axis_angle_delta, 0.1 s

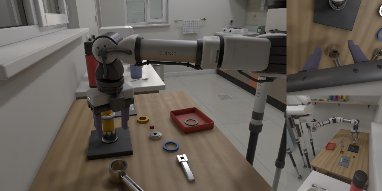R 866 -64 122, 3 -11 -99, -99 -11 -1, 65. Base. Camera 1010 450 413, -40 -85 -35, -89 44 -5

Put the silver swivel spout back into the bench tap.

position: 0.7 4.1 -3.1; rotation: -0.35 0.10 0.93 4.3
base: 0.0 0.0 0.0
